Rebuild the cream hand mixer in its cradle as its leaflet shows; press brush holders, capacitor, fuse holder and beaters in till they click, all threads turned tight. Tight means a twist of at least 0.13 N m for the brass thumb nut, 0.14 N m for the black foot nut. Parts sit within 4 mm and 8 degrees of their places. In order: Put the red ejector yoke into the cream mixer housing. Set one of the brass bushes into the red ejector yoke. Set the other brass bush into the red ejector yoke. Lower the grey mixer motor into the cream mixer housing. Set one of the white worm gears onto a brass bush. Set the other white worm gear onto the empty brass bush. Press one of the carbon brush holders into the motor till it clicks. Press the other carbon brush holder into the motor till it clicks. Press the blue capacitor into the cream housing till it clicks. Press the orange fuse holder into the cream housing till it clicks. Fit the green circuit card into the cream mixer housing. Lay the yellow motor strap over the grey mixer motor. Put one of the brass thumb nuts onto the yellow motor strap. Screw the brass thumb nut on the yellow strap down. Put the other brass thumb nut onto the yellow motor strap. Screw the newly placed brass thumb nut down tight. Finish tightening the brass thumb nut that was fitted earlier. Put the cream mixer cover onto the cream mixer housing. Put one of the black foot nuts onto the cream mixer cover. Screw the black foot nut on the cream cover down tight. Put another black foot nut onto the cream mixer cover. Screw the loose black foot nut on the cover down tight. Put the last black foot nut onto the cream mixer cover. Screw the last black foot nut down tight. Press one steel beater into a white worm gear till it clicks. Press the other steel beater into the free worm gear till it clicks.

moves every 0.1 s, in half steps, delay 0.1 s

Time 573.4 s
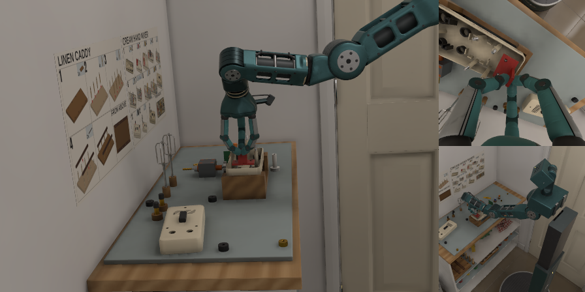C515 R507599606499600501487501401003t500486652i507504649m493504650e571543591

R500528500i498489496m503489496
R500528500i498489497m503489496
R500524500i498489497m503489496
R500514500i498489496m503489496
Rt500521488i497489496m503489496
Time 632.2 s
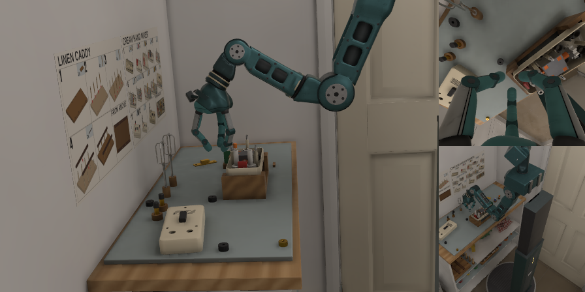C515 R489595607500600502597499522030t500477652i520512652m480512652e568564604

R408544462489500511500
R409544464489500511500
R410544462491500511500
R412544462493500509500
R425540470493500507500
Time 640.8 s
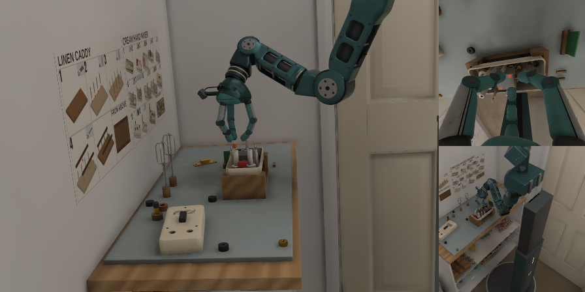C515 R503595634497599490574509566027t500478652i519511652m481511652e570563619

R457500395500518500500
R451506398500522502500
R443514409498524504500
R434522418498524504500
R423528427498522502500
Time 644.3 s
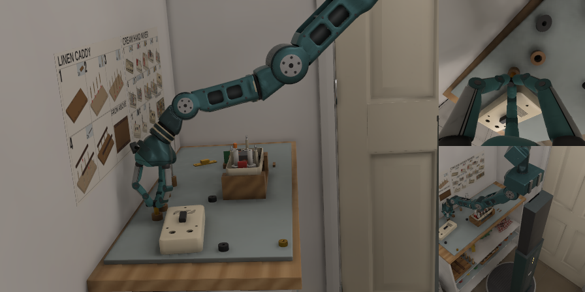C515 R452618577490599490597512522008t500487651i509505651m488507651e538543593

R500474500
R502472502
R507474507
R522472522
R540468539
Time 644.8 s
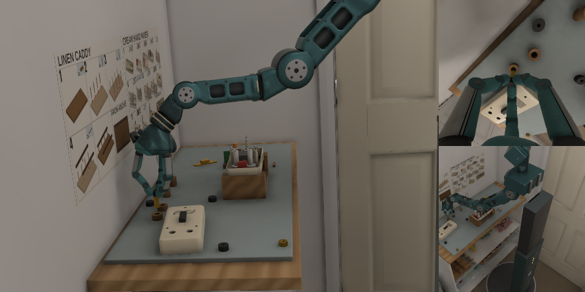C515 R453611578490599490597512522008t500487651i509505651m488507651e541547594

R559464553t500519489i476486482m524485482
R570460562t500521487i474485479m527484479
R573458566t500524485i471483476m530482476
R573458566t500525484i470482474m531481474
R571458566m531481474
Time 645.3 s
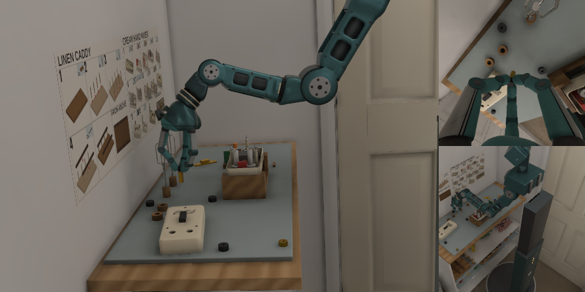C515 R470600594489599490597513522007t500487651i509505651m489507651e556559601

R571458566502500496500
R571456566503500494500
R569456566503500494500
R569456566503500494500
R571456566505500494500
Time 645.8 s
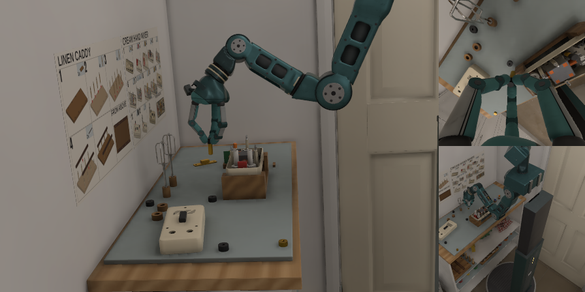C515 R489589612491599492597511522007t500488651i508505651m489507651e568564607

R573464568
R575474570503498494500
R577488573503498494500
R573504570502500496500
R556530554
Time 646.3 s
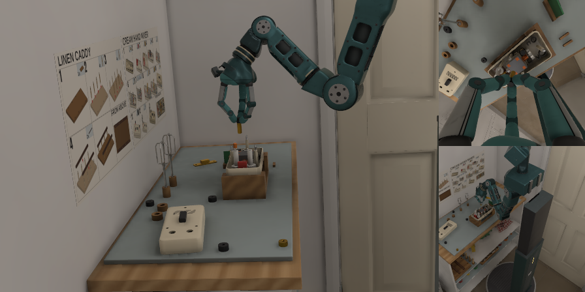C515 R509582630494600495597507522007t500488651i508505651m489507651e575566613

R538550536500500496500m531481473
R518556516m531481473
R506550505m531481473
R500530500502500500500i470483475m531481474
R500510500m531481474
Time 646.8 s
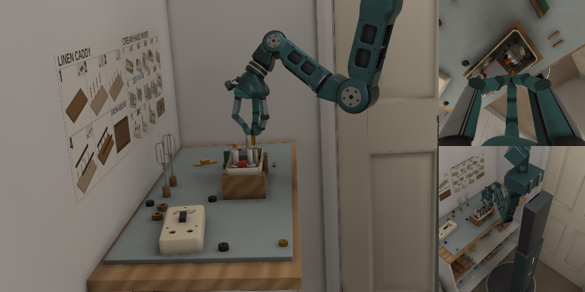C515 R516594637496600495597505522007t500488651i508505651m489507651e584568611

Rm531481474
R500500500m531481474
R498502500m531480474
R498514502494500503500m531480473
R499528506489500505500m531480473
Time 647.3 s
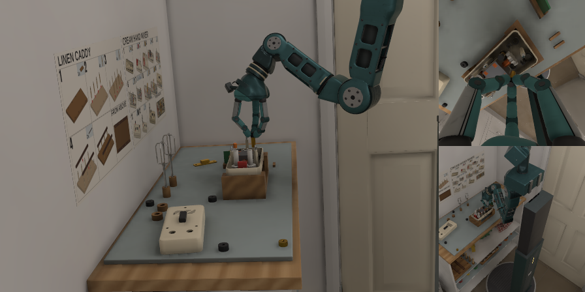C515 R516595637495600495597506522007t500488651i508505651m489507651e585569611

R499538506m531480473
R500540502498500502500m531480473
R500530500m531480473
R500516500m531480473
R500510500m531480473
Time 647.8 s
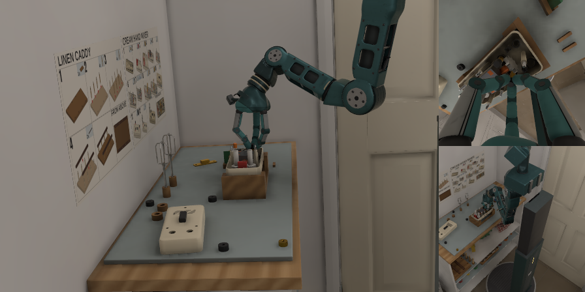C515 R516603638493599491597509522007t500488651i508505651m489507651e587569610

R500510500m531480473
R500512500m531480473
R500516500m531480473
R500518500m531480474
R500520500m530480474
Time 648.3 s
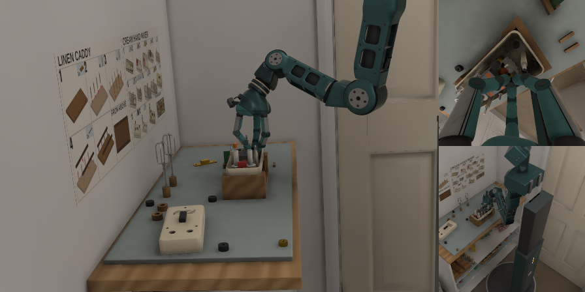C515 R516606638492599491597510522007t500488651i508505651m489507651e588569609

R500524500m530480474
R500528500m530480474
Rm530480474
Ri470482474m531482475
R500512500
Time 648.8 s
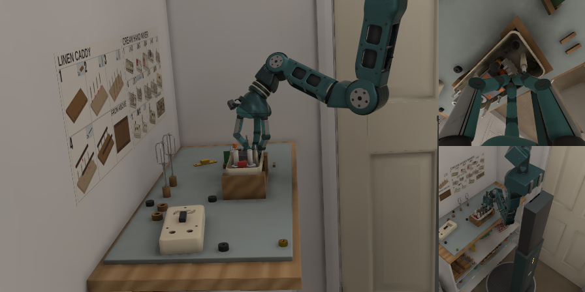C515 R516607638491599491597510522007t500488651i508505651m489506651e588569609

R500504500
R500498500
R500494500
R500494500
hold
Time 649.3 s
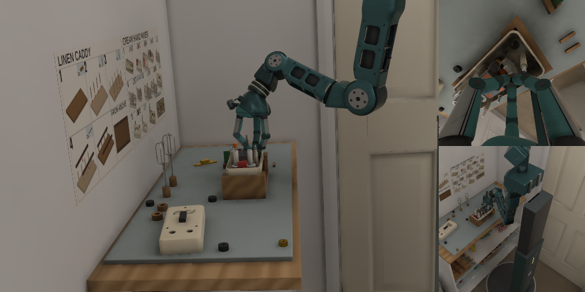C515 R516607638493599491597509522007t500488651i508505651m489507651e588569609

hold
R500498500t500513493i483490488m518490489
Rt500499500i499500500m501500500
Ri501500500m499500500
R500494500t500499500i501501500m499501500
R500486500t500499499i501501499m499501499
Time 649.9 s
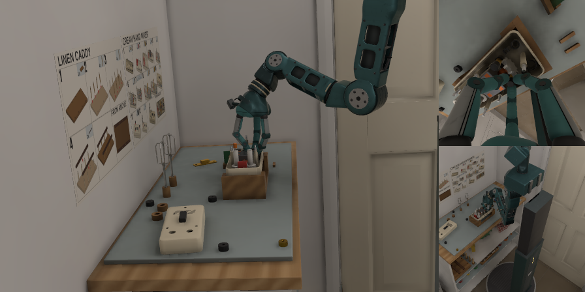C515 R516606638492599491597509522011t500485651i510506652m487508652e588569609

R500476500t500498499i502501499m499501499
R504474500t500491501i510506500m493504500
R510478503t500492501
R527486513500502498500t500494501
R542492525500504498500i504502501
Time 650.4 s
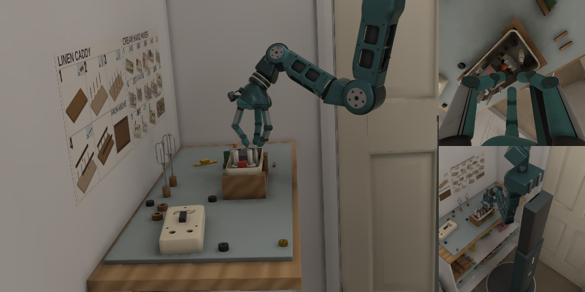C515 R517600638492599491597509522028t500477652i519511652m481511652e587569610

R554498538500508498500
R555504552502510496500
R527512569503512494500
R489518583503516494500
R460522586505518494500
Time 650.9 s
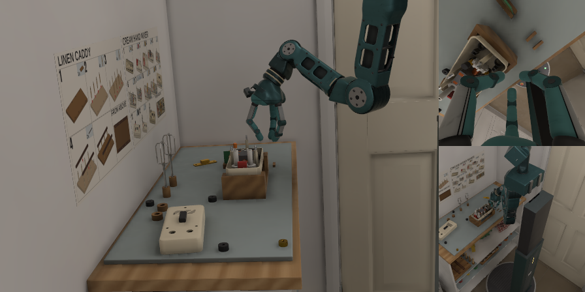C515 R528601652494600493599507513031t500476652i521512652m479512652e590569612

R447522583507518495500
R443522580507516495500
R441520578504516496500
R441520578506516499500
R441520576506516499500
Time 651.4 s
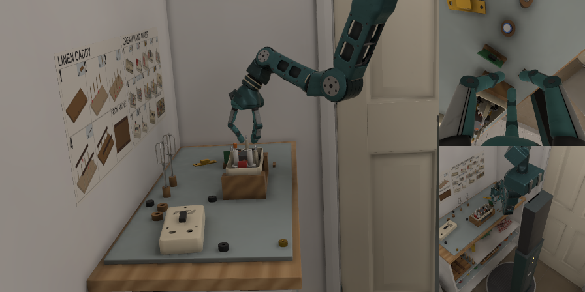C515 R514607675499600497600501497031t500476652i521512652m479512652e577563626

R446524573504512498500
R451526565504510498500
R467524543
R486518517
R498512502
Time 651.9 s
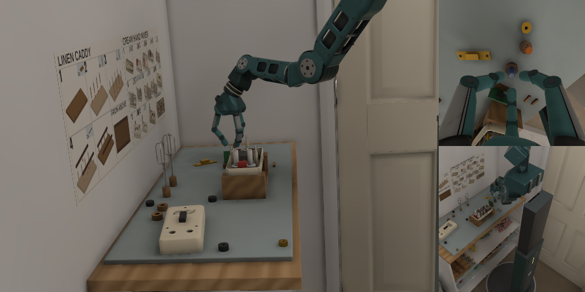C515 R502614691501600499599499488031t500476652i521512652m479512652e564552640

hold
hold
hold
hold
hold
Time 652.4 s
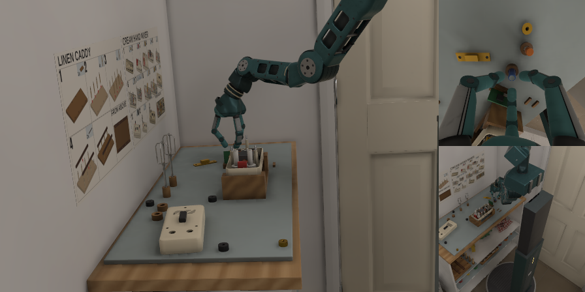C515 R502615691500600500599500488031t500476652i521512652m479512652e564552640

R500512500t500504500i496498500m504498500
R500524500
R498520500i496497500
R498510500t500504501i495497500m504498501
hold
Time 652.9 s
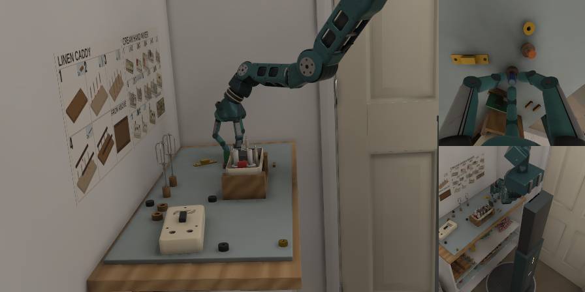C515 R502619691500600500599500488023t500480652i517510653m483510652e563551640

Rt500504500i495497500m504498500
Rt500505500i495497500m505497500
Rt500506500i495497500m505497500
Ri499499500m501499500
Rt500509495i486492492m514492492
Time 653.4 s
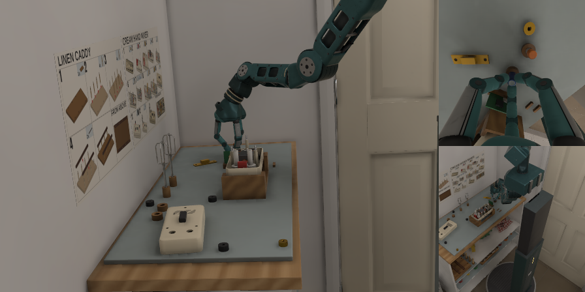C515 R502619691500600500599500488013t500486653i512507654m487508654e563551640

Rt500519487i474485480m526485480
Rt500527481i466480470m535480470
R500494500t500526482m533481471
R500486500t500525483i468482472m533481472
R500476500t500524484
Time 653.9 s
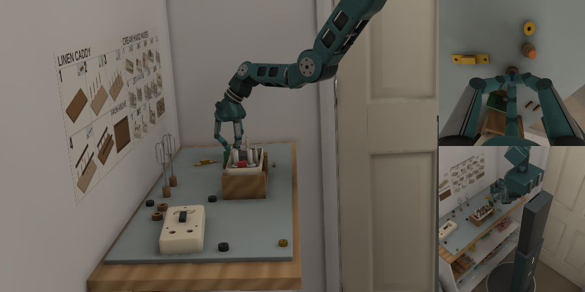C515 R502618691500600500599500488009t500488651i511506652m488507652e564551640

R500472500
R502474498
R505476492
R515474477500492500500
R527470459500484500500
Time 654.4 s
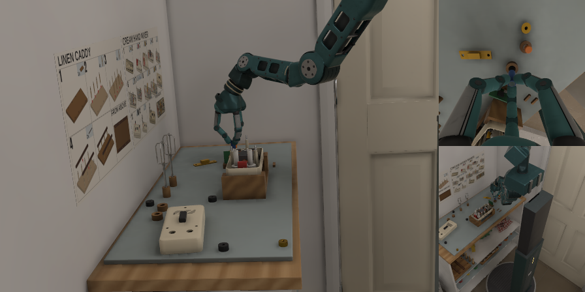C515 R503611690500600500599500489009t500488651i511506652m488507652e565553639

R539464440500472500500
R548460429500462500500
R551460423498456498500
R549460421498454498500
R541464418498452498500
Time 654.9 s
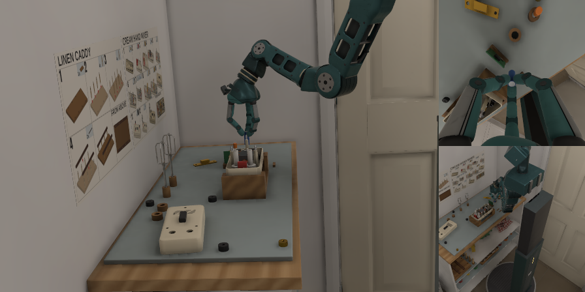C515 R514601672499600501598500520009t500488651i511506652m488507652e574561629

R533468417498454498500
R518478426498464500500
R501488436498474500500
R492500447498482498500
R488506459498488498500
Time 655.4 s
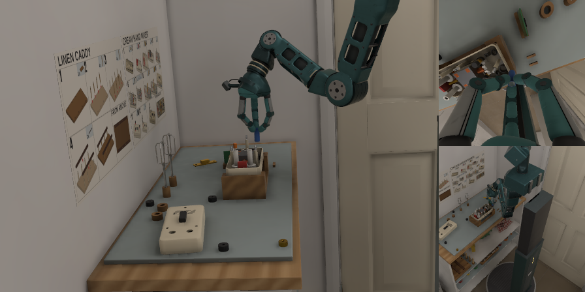C515 R520595653499600501586500551009t500488651i511506652m488507652e579565621

R491514475498494500500
R495516489
Ri467483473
R500504500
hold
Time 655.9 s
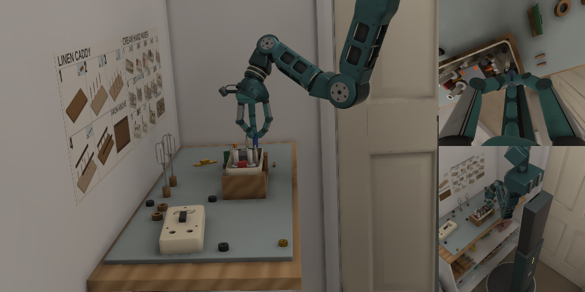C515 R518598648500600500584500554009t500488651i511506652m488507652e579566618

R500500500
R500502500i467483473m534482472
R500518500498498498500i467483473m534482472
R500534502498498496500i467483473m534482472
R498530502i467483473m534482472
R498518500i467483473m534482472
